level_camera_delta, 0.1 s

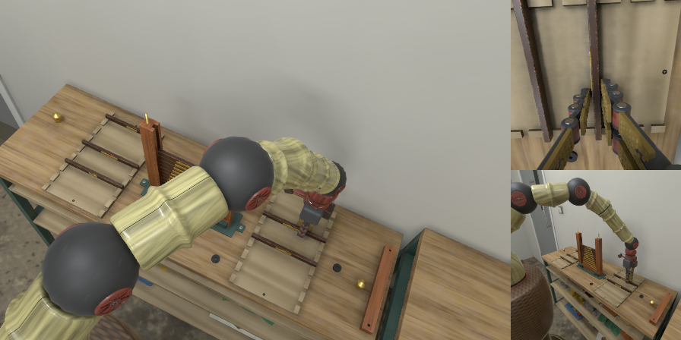R 266 1072 517, 0 100 0, 42 0 91, 16. Base. Camera 1103, 10 83 55, 99 -12 0

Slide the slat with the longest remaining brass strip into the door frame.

R500500500500500500485 B500500500
